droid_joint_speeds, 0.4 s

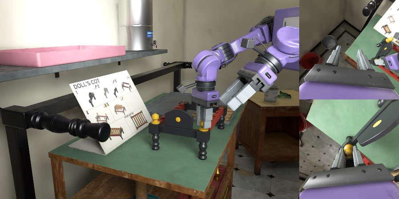R joints 66 -1 104 63 27 111 10, 527 62 896, 0 0 -100, 25 -97 0, 27. L joints 92 76 79 127 31 62 42, 542 259 1027, 70 -10 -71, -14 -99 0, 50. Torso joints 809. Base. Camera 877 875 1204, -18 -95 -25, -98 19 -1

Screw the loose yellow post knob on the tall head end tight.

[-0.22, -0.08, 0.35, -0.01, -0.52, 0.25, 1.99, 1.00, 0.00, 0.00, 0.00, 0.00, 0.00, 0.00, 0.00, 0.47, 0.000, 0.000, 0.000, 0.000]
